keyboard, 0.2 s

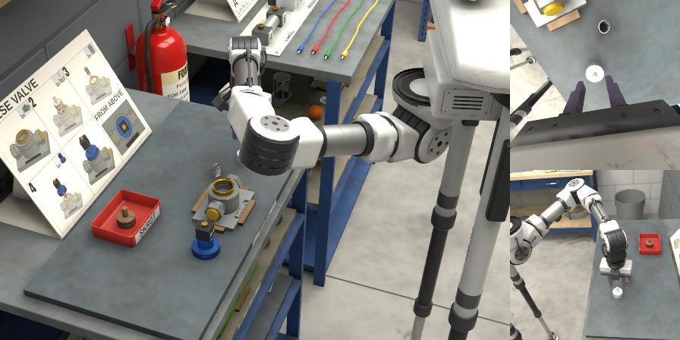R -21 1029 1425, 0 100 0, -89 0 46, 38. Base. Camera 1997, 0 62 78, 100 0 0

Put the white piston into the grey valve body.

> a1 f16 s1
